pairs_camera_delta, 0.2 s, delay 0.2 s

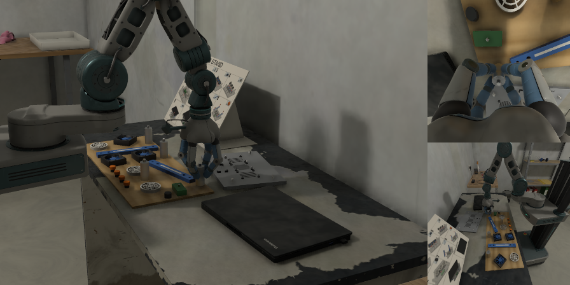R -38 81 1610, -1 95 32, 43 -29 85, 21, tips 0 -20 157, 20 0 157, 0 19 157, -20 0 157. Base. Camera 641, 1 -95 -32

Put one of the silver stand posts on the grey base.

position x=+32 y=-60 z=-14 rotation rx=+0.0 ry=+9.8 rz=+3.1 grip=-15 thumb thumb_x=+0 thumb_y=+9 thumb_z=-5 index index_x=-15 index_y=+0 index_z=-8 middle middle_x=+0 middle_y=-15 middle_z=-8 ring ring_x=+16 ring_y=+0 ring_z=-8 | base forward=+0 left=+0 turn_left=+0.0
